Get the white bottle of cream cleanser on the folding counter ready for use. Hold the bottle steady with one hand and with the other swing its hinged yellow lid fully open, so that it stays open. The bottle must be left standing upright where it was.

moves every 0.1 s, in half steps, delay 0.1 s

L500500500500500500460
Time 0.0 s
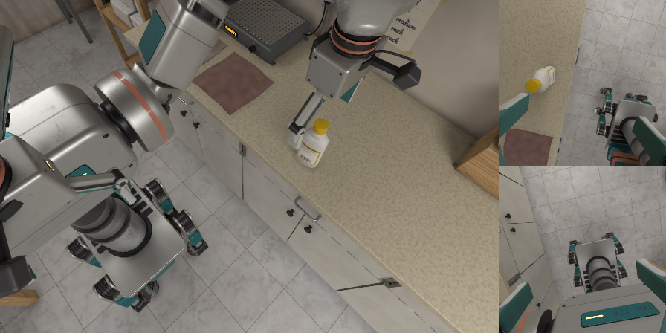C563 R440603275500600500428500430144e374569233 L534612332500600500428500430144e489578396

L499504510499500496460
L497508525496498493460
L493520552491498483500
L489534579484496476471
L489544591482496470500
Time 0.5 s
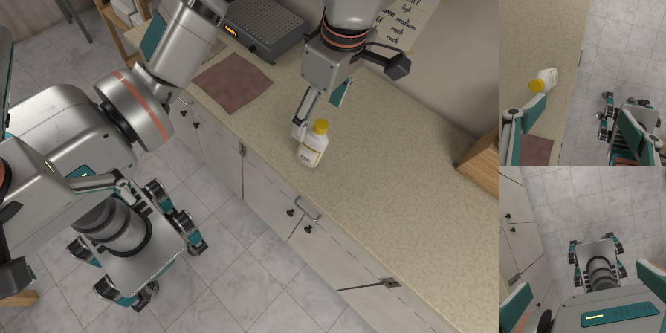C563 R440603275500600500428500430144e374569233 L534614337506600497429502429104e489581402

L490548586480496472500e502630626
L493548575483496475500e507636600
L494544559487496479500
L497536542490498484500
L497526528494498489500
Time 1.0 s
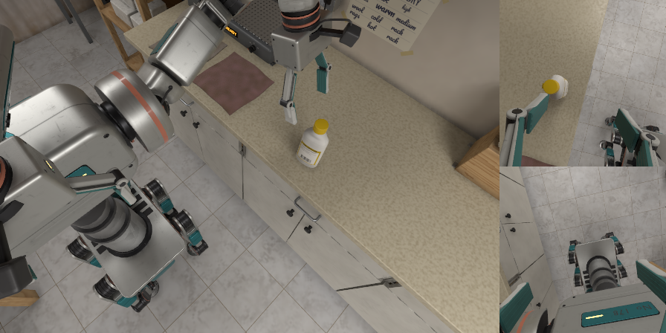C563 R440603275500600500428500430144e374569233 L532623353525595484432506427100e489607427

L497522523494498492500
L499520521496498493500
L500520523494498494500
L501520521496498493500e510558510
L500518520496500493500
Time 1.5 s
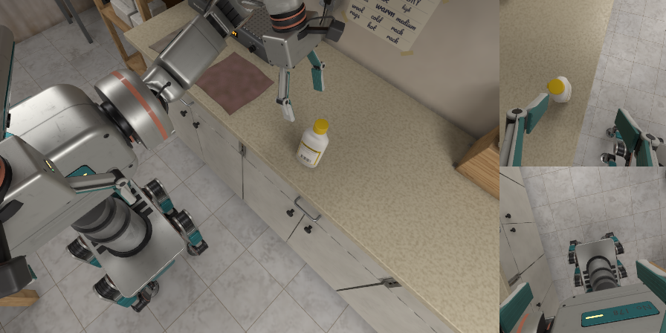C563 R440603275500600500428500430144e374569233 L532628358531593479433506426100e490621432

L499518518494500492500
L497520520494498492500
L499524521493498490500e473538527
L500528523492498492500e462540535
L501532524492498492500e453538538
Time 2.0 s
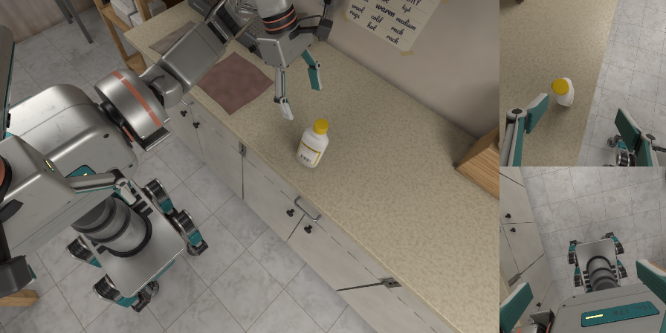C563 R440603275500600500428500430144e374569233 L532632362538589475434507425100e489631436

L501534524490498490500
L500532525490498490500
L500536525489498489500
L503554537483498483500
L506578548475498477500
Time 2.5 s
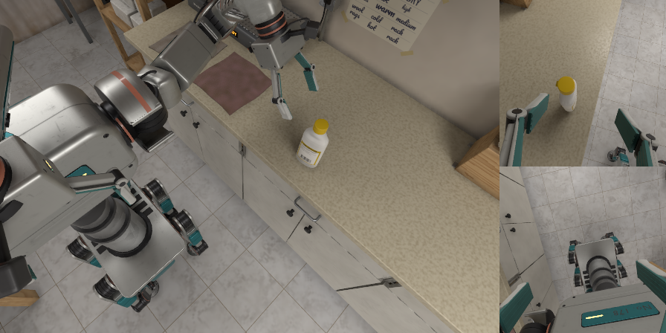C563 R440603275500600500428500430144e374569233 L532639367545584469436506424100e478639444

Re500500500 L507594555469498475500e352642541
L506598551466498475500e350656520
L506584537473498479500e381636500
L504564524480498483500
L501536513489500492500
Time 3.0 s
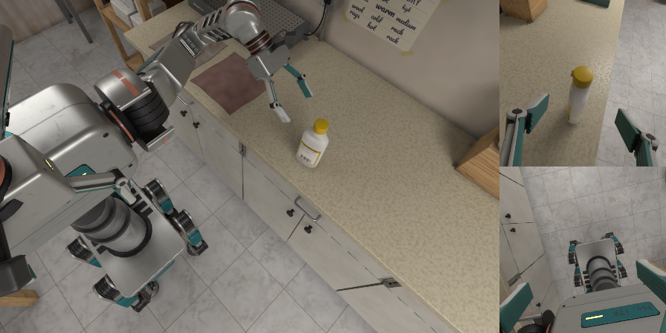C563 R440603275500600500428500430144e374569233 L534657377558567454438501422100e450665451

hold
L500506503
hold
hold
hold
L507512496
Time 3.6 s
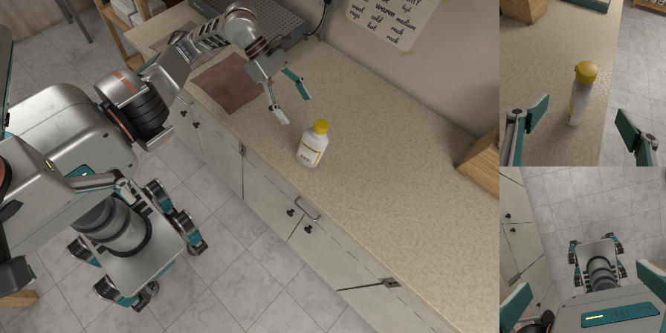C563 R440603275500600500428500430144e374569233 L534660379560564452437500422100e444672450

L513526490
L523548483
L531564477
L538576470e507526490
L545578466e517526489
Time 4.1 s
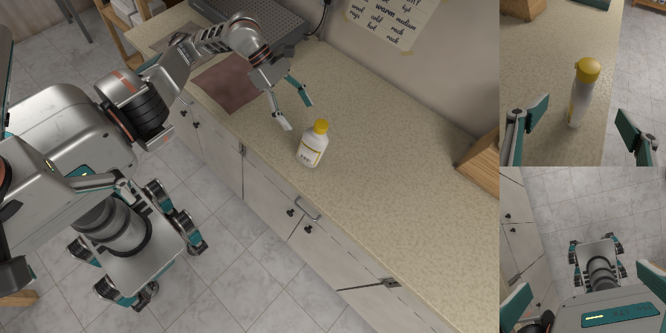C563 R440603275500600500428500430144e374569233 L537667376560565452437500422100e444674449

L551576460
L554570457
L552562459
L548554463
L538542470
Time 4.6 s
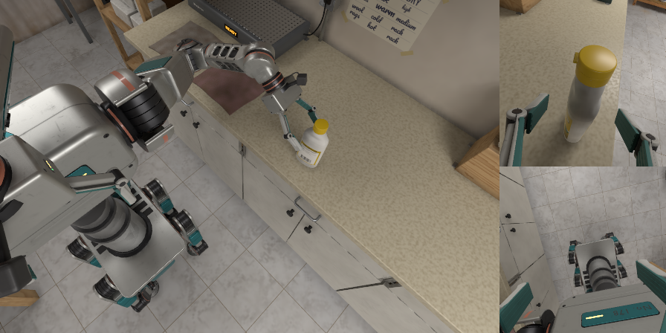C563 R440603275500600500428500430144e374569233 L547682368559564452437500422100e450678447

L528530477
L516516487
hold
hold
hold
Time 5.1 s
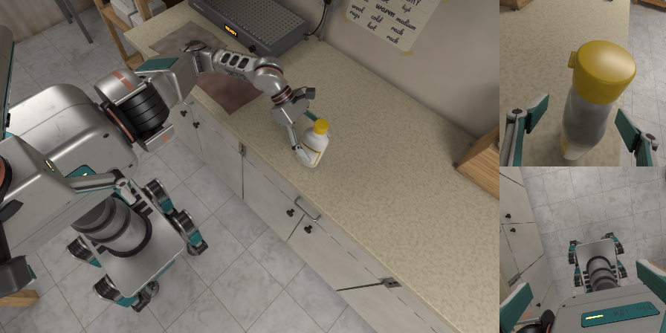C563 R440603275500600500428500430144e374569233 L553688364560564452437500422100e454678446

R500500500500500500466 L500500500500500500460
L500500500500500500460
L500500500500500500460
L500500500500500500460
L500500500500500500460
L500500500500500500463
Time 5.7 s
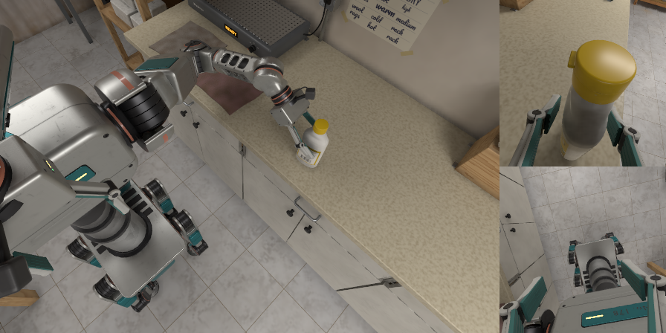C563 R440603275500600500428500430110e374569233 L553688364560564452437500422061e454678446

hold
hold
R500502500
R504508501506502500500
R511516503513506501500
R523528506521512504500
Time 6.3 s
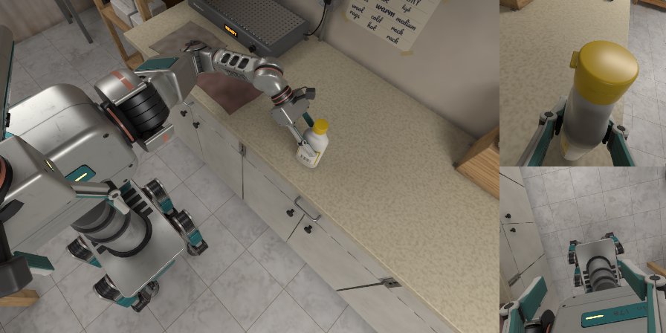C563 R440603275500600501428501430110e374569233 L553688364560564452438500422044e454678446

R530540507531516506500 L500498500
R537550511538520507500 L500484500
R540554511541522507500 L499464499e514492500
R540556511542522506500 L490436490501506499500e525484500
R540556511542522506500 L476418476500512497500
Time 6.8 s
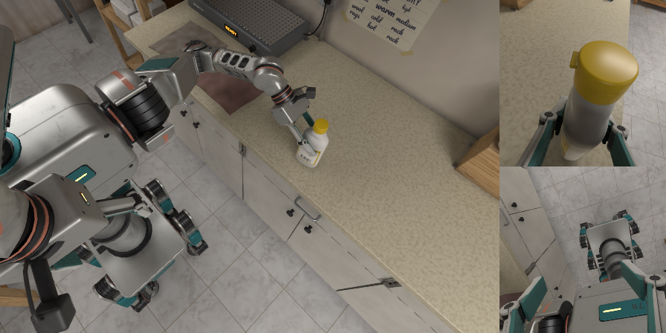C563 R447611277498598522421512440110e382580222 L553687364559565452438499422044e455677446

R540554511544522507500 L452424458500524497500
R540554511544522507500 L433444439499536499500
R540554511544522507500 L421468427500544500500e513498499
R540556511542522506500 L415482421500546500500e516500496
R541554510544524507500 L411488420500548500500e518504493
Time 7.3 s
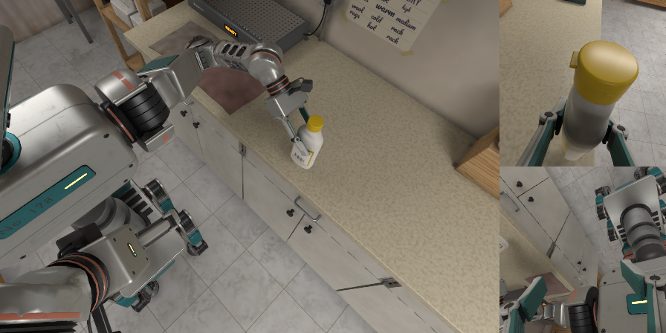C563 R455623279499587550412523459110e388599208 L543674355550564442425500434044e460674446

R541556510544524507500 L411492420500548500500
R542554511544522507500 L411492420500548500500
R542554511542522506500 L412492421500548500500e534494491
R541554513542522506500 L411492420500548500500
R541554513542524506500 L412492421500548500500
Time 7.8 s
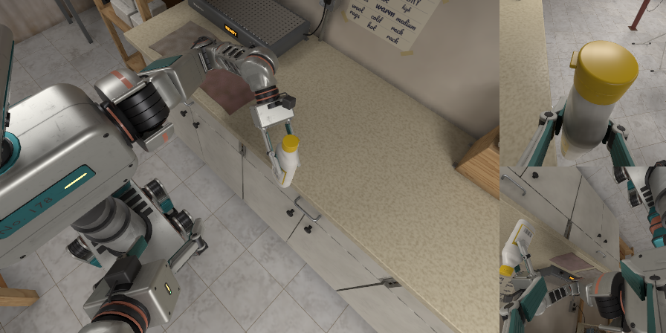C563 R464634281506567574406528482110e391622198 L525673338528565429407500463044e465673444

R541552515545524506500 L412492421500548500500e552480487
R540552520544522507500 L411490422497548500500e557476480
R540552523544522507500 L411492422499548501500e564472479
R538552527542522506500 L412492424499548501500e568462474
R535552532542522506500 L415492427500546500500e573454469
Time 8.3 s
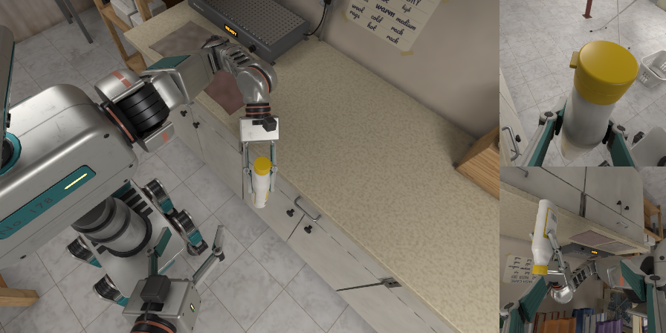C563 R473645285517542589403525506110e390648194 L507672322502564423400500497044e476668441

R533546538540520506500 L424492432500542500500
R526536540531518506500 L439492445500532500500
R517526534523512503500 L456494462500524500500
R509514523513508501500 L476494479
hold
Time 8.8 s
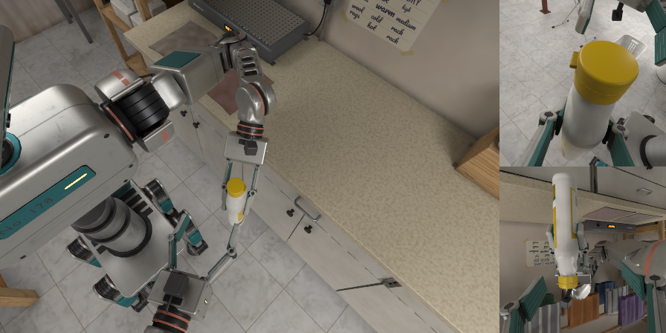C563 R479654292528520594405518525110e388669197 L492671309481565426403500524044e489658435

hold
hold
hold
R506498531
R513496564
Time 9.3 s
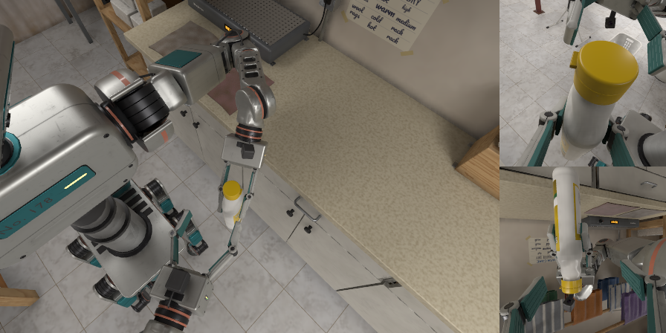C563 R480655293529517594405517527110e388671198 L490671307479565427404500527044e491657434

R520496596
R520498602
R511498582
R500496557
R494490528
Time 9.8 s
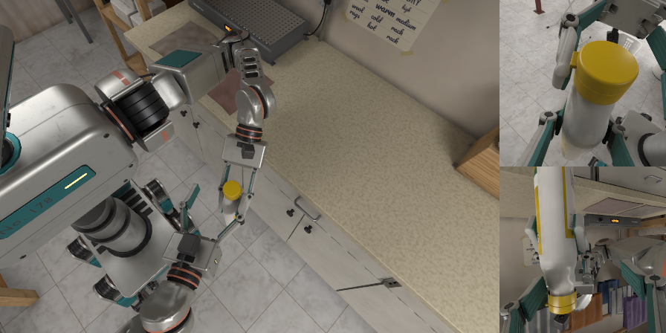C563 R483654311529517594405517526110e396670206 L490671308479565426404500527044e491657434

R493486513
R496480504499500496500 L500498500
R497476503497498489500
R500478500494498477500 L500500500500500503500
R501482499491500466500
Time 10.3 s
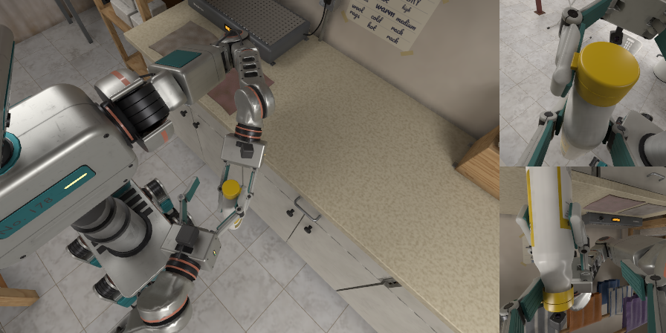C563 R483652313530518594406520526111e398669207 L490670308480564426404501527044e490657434

R500482500489500455500
R497488500487500451500
R492494500487500451500
R483496503487500451500
R470500507487500451500
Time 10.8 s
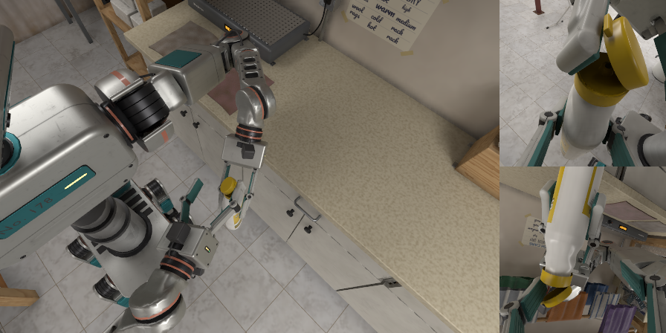C563 R482649313535515593416549523110e397670206 L490671308479564426404500527044e490657434

R458506511487500453500
R446510514491500466500
R442508516
R448510513
R460510511
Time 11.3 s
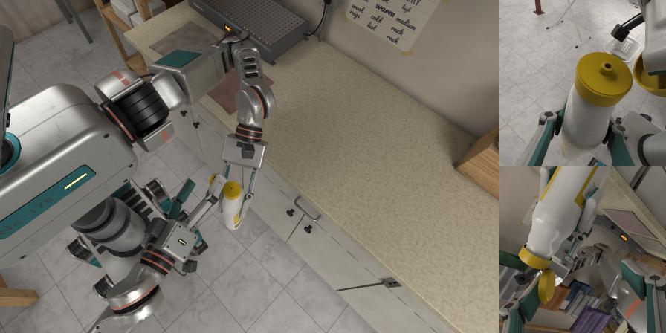C563 R473650316539512591432571520110e392674202 L490671308479564426404500527044e490658434

R476508507
R487502501
R493494493
R497486477
R490480448
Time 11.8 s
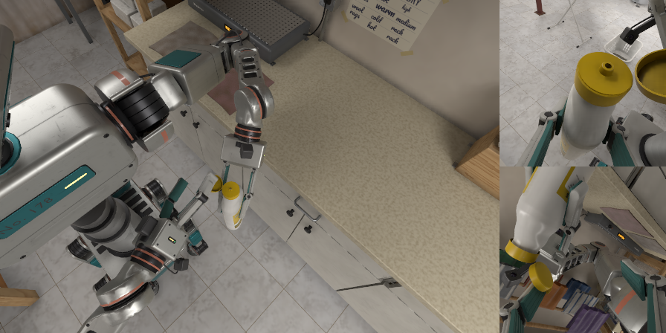C563 R469651316539512591432571519110e389674200 L490671308480564426404501526044e490658434

R483478421
R477484412
R476488422
R483494449
R490498476
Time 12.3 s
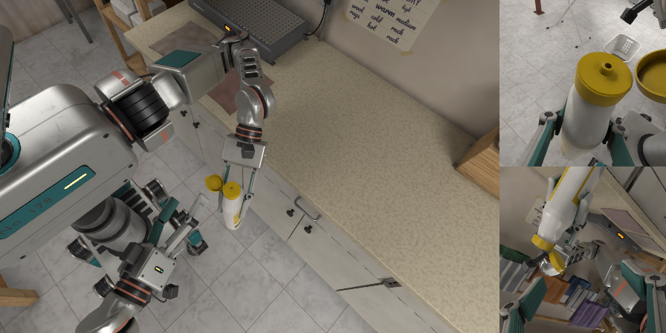C563 R465647301539512591432570519110e381674194 L490671308479564426404500527044e490658434

hold
hold
hold
R496498487 L511496511500494500500
R490496473 L527498524500486500500
R482494456 L550500547500474500500e453546521
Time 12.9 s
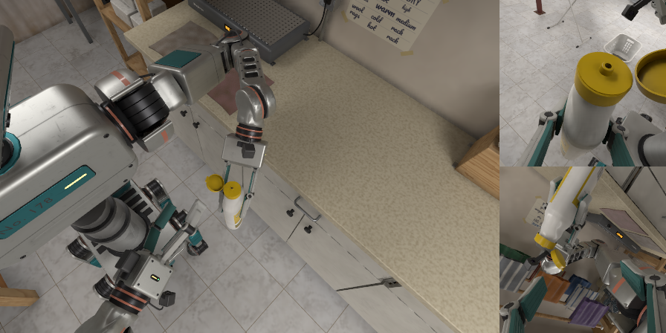C563 R464647299538512592432570519110e379675192 L491671308481564426403500525044e490658434

R476492448 L568502562500464500500
R477492449 L582502573500456500500
R482494459 L589502580500452500500e425550530
R489498475 L591502585500450500500e428546524
R494498486 L593502588501448499500e434536521
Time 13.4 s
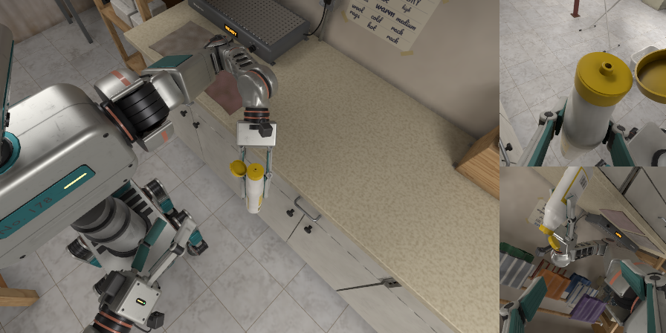C563 R460646289539512591432571519110e372675188 L506672321501564423400500498044e477667440

L593504588500448500500e439526518
L593504588500448500500e446520514
R500500500 L595502586500448500500e455512514
L592502586501448499500e463506511
L593502588501448499500e472502509
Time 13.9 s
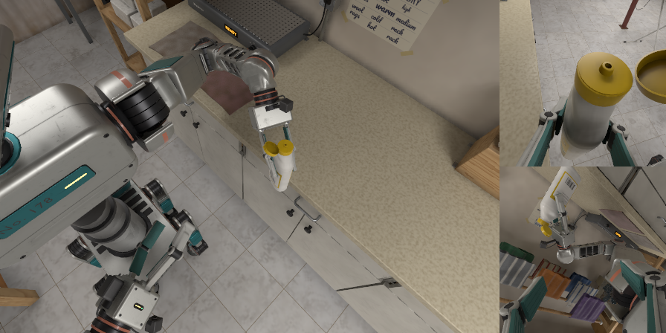C563 R460646288538512592432570519110e371675188 L526673339529564429407500462044e465674444

L592502586500448500500e477504506
L593502588500448500500e484500504
L592506586500450500500e490496504
L582520579501454499500e489502503
L569538566501462499500
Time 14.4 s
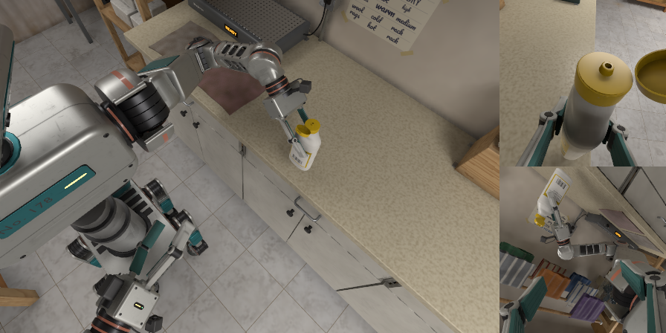C563 R460646288538512592432571519110e371675188 L545675357552564444427499432044e460674446

L544556544500474500500
L523564523500486500500
L507556507
L500542500
hold
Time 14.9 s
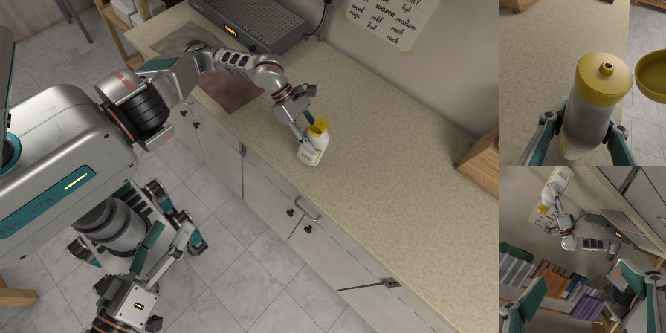C563 R460646288538512592432570519110e371675188 L553686364560564452438500422044e455677446

L497508500
hold
hold
L499504499500500500540
L499504499500500500540
L499502499500500500540
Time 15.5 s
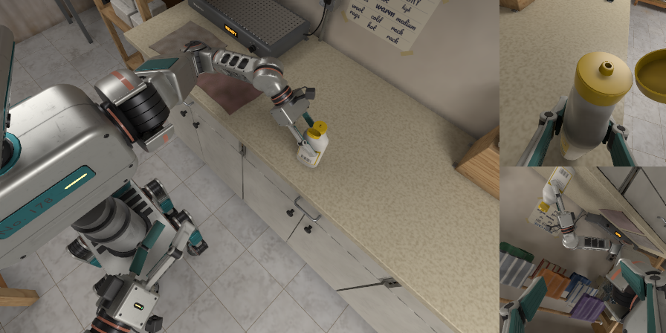C563 R460646288538512592432571519110e371675188 L553688364560564452438500422046e454678446

L500500500500500500535
hold
hold
L499498501
L492490508
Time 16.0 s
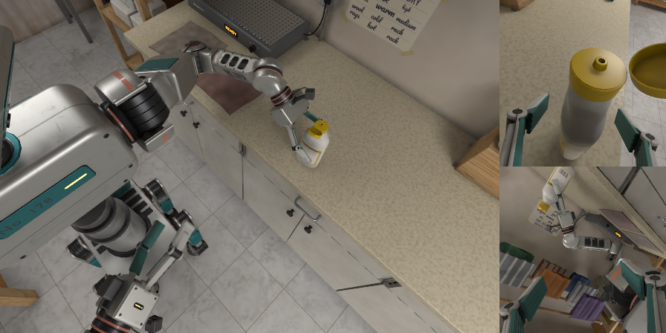C563 R460646288538512592432571519110e371675188 L553688364560564452438500422100e454678446

L479478518
L462458530e469500506
L448442541e459498507
L439424547e455492511
L436412550e462484513
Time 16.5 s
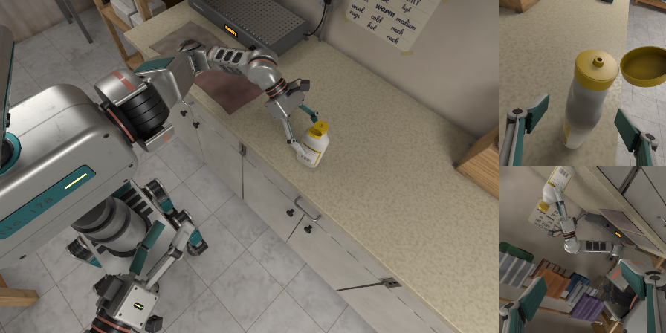C563 R460646288538512592432571519110e371675188 L548683368560564452438500422100e450678447

L436402550e469478514
L436396547e477472514
L438398545e480472514
L442406544e484468513
L455424534e494474508
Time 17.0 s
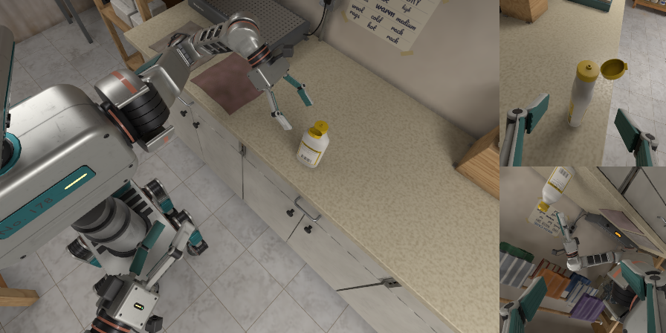C563 R460646288538512592432571519110e371675188 L535663378560564452438500422100e443674449

L469446526e496480507
L483468514
hold
hold
L500498500
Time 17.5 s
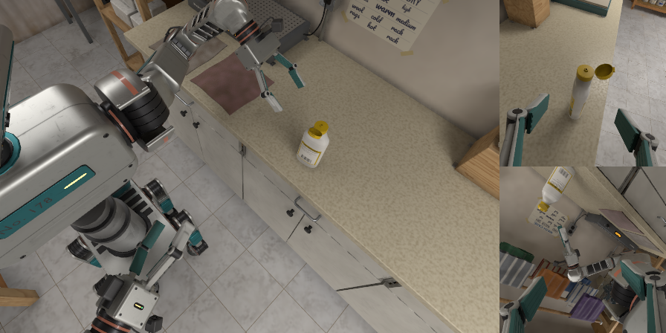C563 R460646288538512592432570519110e371675188 L528652383560564452438500422100e442670451

hold
hold
hold
hold
hold
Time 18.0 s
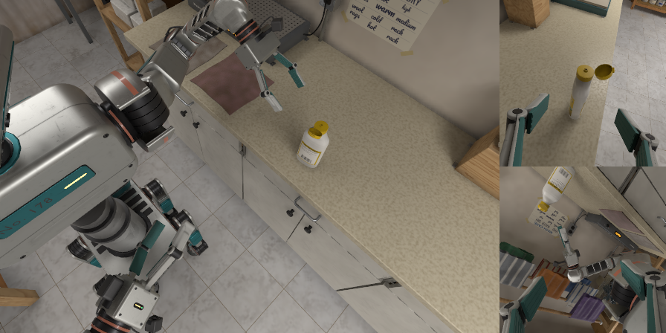C563 R460646288538512592432571519110e371675188 L528652383560564452438500422100e442670451

hold
hold
hold
hold
hold
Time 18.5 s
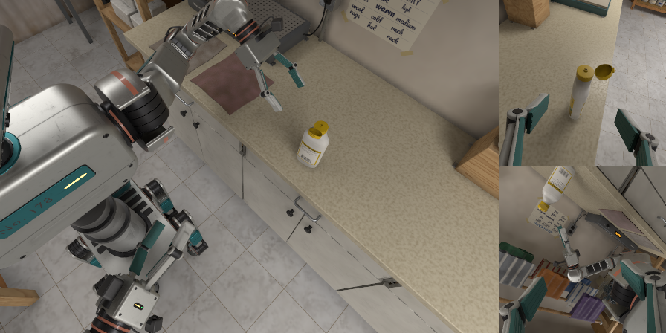C563 R460646288538512592432571519110e371675188 L528652383560564452438500422100e442670451

done
